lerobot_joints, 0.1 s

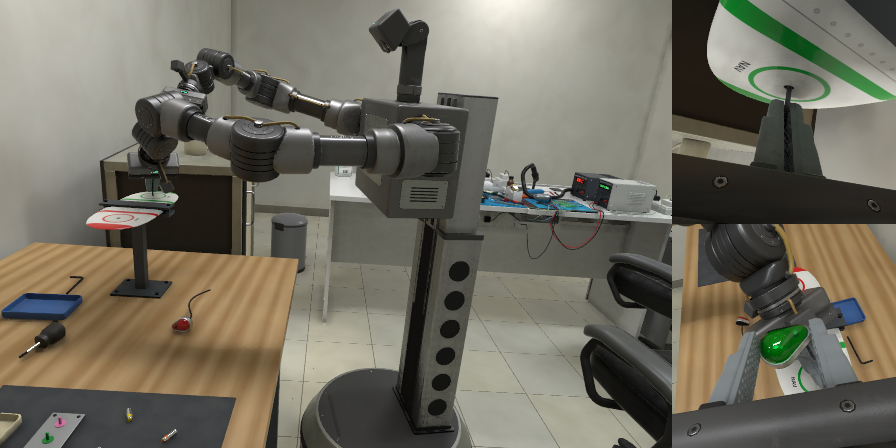R joints 102 26 -80 82 -49 17 81, 654 -8 394, 27 79 -55, 96 -25 11, 42. L joints 87 11 -70 55 -65 11 59, 703 -10 239, 19 -70 -69, 96 27 0, 3. Torso joints 666. Base. Camera 466 1199 525, -19 -94 -30, -98 18 7
{"right_j1.pos": 101.9, "right_j2.pos": 25.7, "right_j3.pos": -79.6, "right_j4.pos": 82.2, "right_j5.pos": -49.3, "right_j6.pos": 17.1, "right_j7.pos": 81.1, "right_grip.pos": 38, "left_j1.pos": 87.0, "left_j2.pos": 11.5, "left_j3.pos": -69.9, "left_j4.pos": 55.2, "left_j5.pos": -64.7, "left_j6.pos": 10.7, "left_j7.pos": 59.5, "left_grip.pos": 3, "t1.pos": 665.9, "forward.pos": 0.0, "left.pos": 0.0, "turn_left.pos": 0.0}

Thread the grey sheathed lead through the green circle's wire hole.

{"right_j1.pos": 101.4, "right_j2.pos": 25.8, "right_j3.pos": -79.6, "right_j4.pos": 82.6, "right_j5.pos": -49.1, "right_j6.pos": 16.6, "right_j7.pos": 81.0, "right_grip.pos": 29, "left_j1.pos": 86.4, "left_j2.pos": 11.8, "left_j3.pos": -69.8, "left_j4.pos": 55.7, "left_j5.pos": -64.5, "left_j6.pos": 10.5, "left_j7.pos": 59.4, "left_grip.pos": 0, "t1.pos": 666.0, "forward.pos": 0.0, "left.pos": 0.0, "turn_left.pos": 0.0}
